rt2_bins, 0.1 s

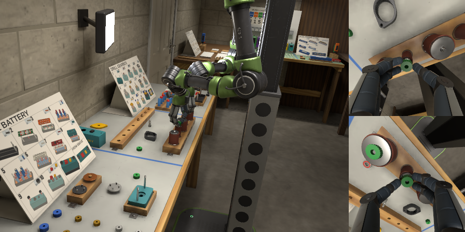R 244 -68 106, -1 0 -100, -77 63 1, 22, tips 0 -21 145, 12 19 146, -12 18 146. L 240 91 106, 0 1 -100, -49 -87 -1, 21, tips 0 20 145, 12 -17 145, -12 -19 146. Base. Camera -20 1394 648, 20 -91 -36, -97 -24 8

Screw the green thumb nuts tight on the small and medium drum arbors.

0 128 128 128 129 128 169 207 128 127 128 128 129 128 128 129 128 128 128 128 128 128 169 213 128 128 128 128 128 128 128 128 128 128 128 128
